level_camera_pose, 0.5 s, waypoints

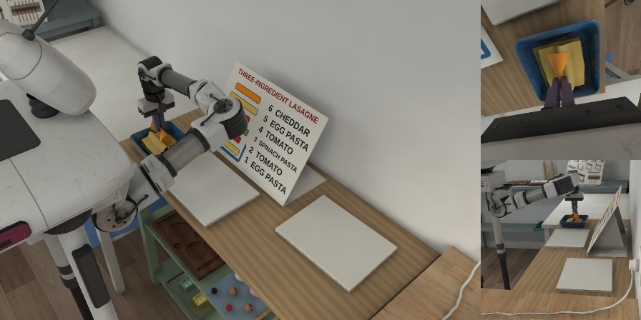R -270 910 1222, 0 100 1, -80 1 -60, 4. Camera 1848, 0 65 76, 100 0 0
R432727556500600501420501440004

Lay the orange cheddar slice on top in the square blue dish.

R428735552500600501420501440006
